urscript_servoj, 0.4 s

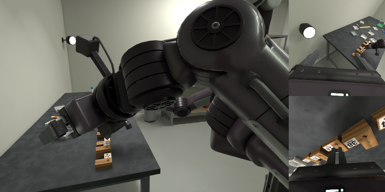R joints 55 0 -40 55 -56 -66 79, 678 10 911, 45 3 -89, -20 98 -6, 9. L joints 112 134 -60 144 -69 18 -67, 344 417 1229, 86 -5 -51, -1 -100 8, 110. Torso joints 745. Base. Camera 74 595 1359, 51 -83 -25, -85 -52 0
servoj([0.9648, -0.0045, -0.6942, 0.9550, -0.9788, -1.1606, 1.3717]) # right
rq_move(235) # right
servoj([1.9611, 2.3423, -1.0473, 2.5088, -1.2082, 0.3208, -1.1678]) # left
rq_move(0) # left
set_torso([0.745])
set_base([0.000, 0.000, 0.0000])

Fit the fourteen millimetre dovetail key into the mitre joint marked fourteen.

servoj([0.9268, -0.0165, -0.7128, 0.9786, -0.8438, -1.2315, 1.4940]) # right
rq_move(255) # right
set_base([0.000, 0.000, -0.0002])
